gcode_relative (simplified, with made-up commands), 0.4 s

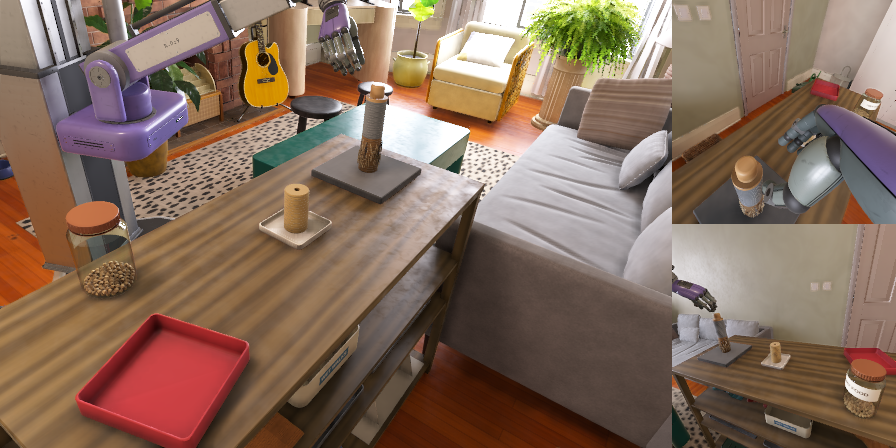R 702 -78 281, 52 -2 -86, -6 -100 -2, 48, tips 15 16 122, 21 79 123, 4 79 123, -12 80 120, -27 80 106. Base. Camera 841 -1162 568, -12 82 -56, 98 19 7

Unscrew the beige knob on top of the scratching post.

G91 G1 X25.6 Y-0.8 Z-7.9 A1.1 B15.2 C-2.8 S48.2
